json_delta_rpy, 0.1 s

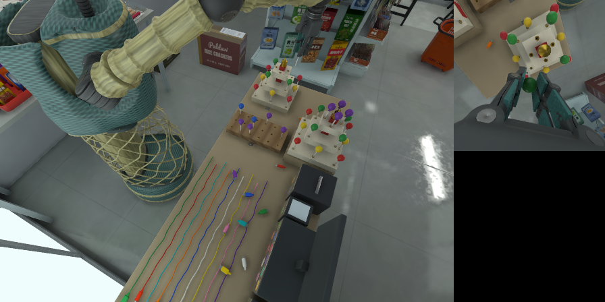R 890 22 1099, 0 2 -100, -27 96 2, 23. Base. Camera 456 -845 1704, 6 51 -86, 100 -9 2

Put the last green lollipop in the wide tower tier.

{"arm": {"position": {"x": 3.4, "y": 4.8, "z": -13.8}, "rotation": {"roll": -0.1, "pitch": 0.1, "yaw": -0.7}, "grip": 0.18}}
